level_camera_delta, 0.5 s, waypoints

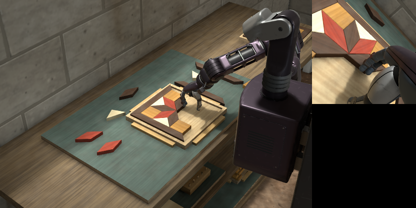R 122 1044 1395, 7 100 -5, -77 8 63, 47, tips 12 11 105, 20 69 106, 5 73 106, -8 34 56, -18 32 50. Base. Camera 1924, -1 60 80, 100 1 0

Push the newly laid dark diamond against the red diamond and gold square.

R501496499500500500498t500500500i500500500m500496500r500500500l500500500 B500500500
